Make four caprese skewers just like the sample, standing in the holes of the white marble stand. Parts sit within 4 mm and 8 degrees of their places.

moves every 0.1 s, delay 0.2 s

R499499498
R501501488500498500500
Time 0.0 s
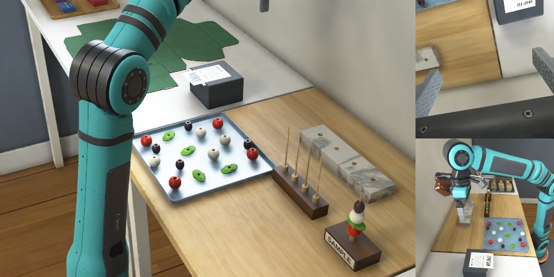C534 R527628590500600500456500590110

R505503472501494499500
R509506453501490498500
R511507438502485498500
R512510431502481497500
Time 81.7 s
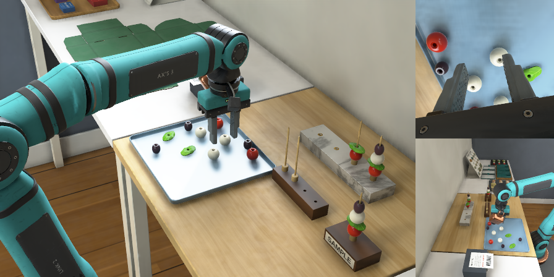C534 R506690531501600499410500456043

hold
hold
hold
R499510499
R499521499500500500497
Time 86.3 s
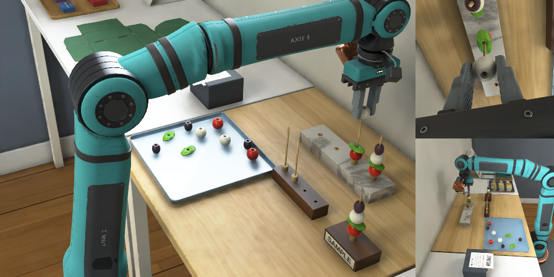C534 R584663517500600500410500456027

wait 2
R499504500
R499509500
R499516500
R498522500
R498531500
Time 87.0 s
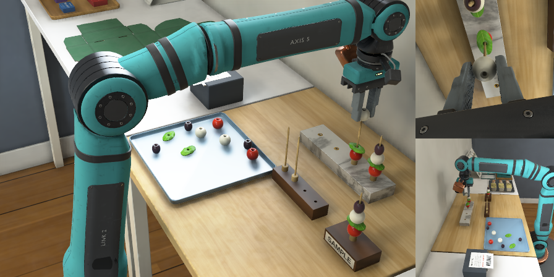C534 R584666517500600500410500456027

R499538500
R499538500
R499533500
R499521499
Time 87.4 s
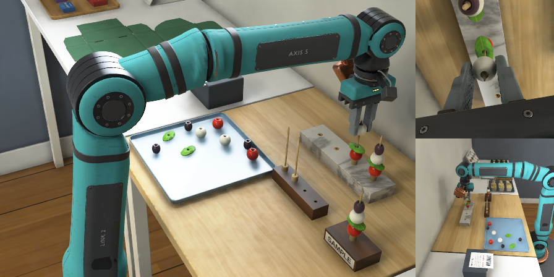C534 R584677517499600500410500456027

hold
hold
hold
R499499500500500500514
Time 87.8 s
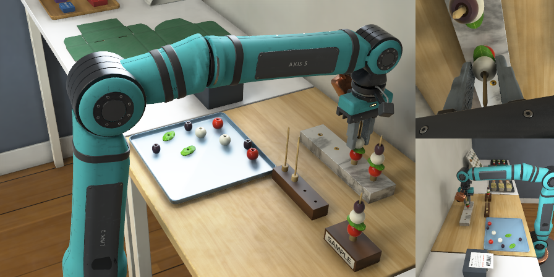C534 R584683517500600500410500456027

hold
hold
hold
hold
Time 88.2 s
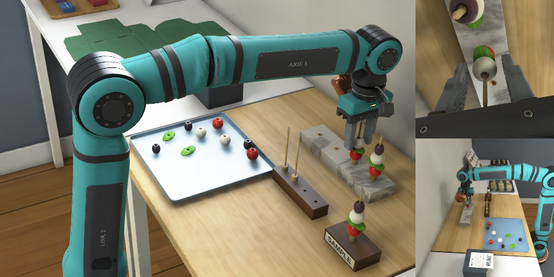C534 R584683517500600500410500456041

hold
R499483500
R498466500
R495450500
R489446501
R476457503
R461472506
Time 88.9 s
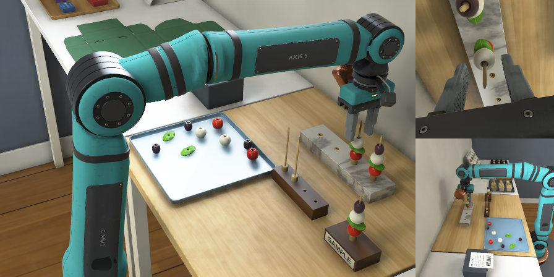C534 R584673517500600500410500456041

R446491508
R437505510500500500497
R433515510500500500496
R432520510500500500497
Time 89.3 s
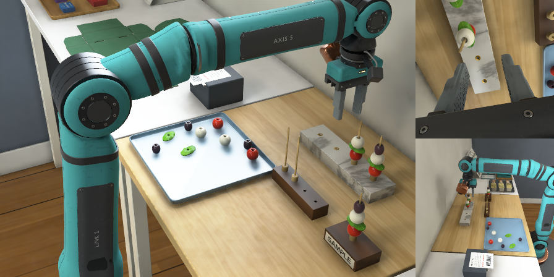C534 R571664519500600500410500456040

R433522509
R433522509
R433521510
R433521510
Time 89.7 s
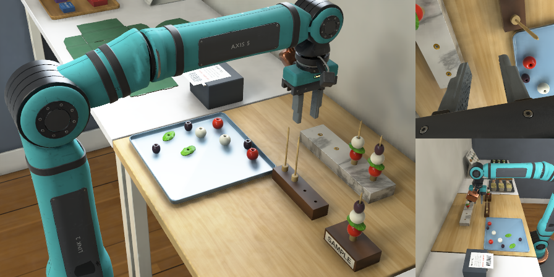C534 R549671523500600500410500456035

R432521510
R433520510
R432519510
R432518510
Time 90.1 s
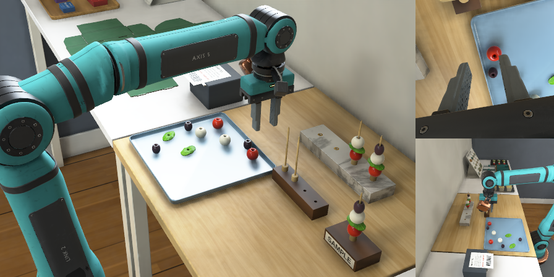C534 R527678527500600500410500456035

R431517510
R431515510
R431514510
R431512510
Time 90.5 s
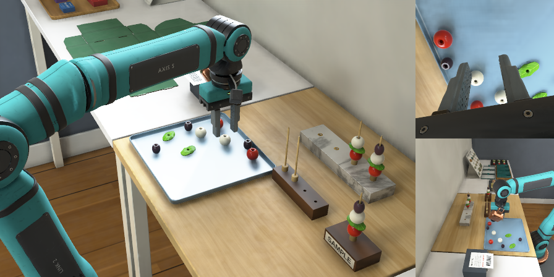C534 R505685531501600499410500456035

R432511510
R435509509
R446507508
R458505506
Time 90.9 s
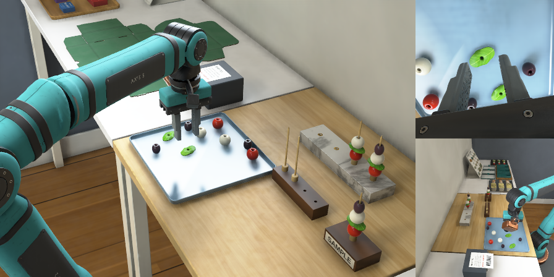C534 R482689535501600499410500456035

R475502504
hold
R496499501
hold
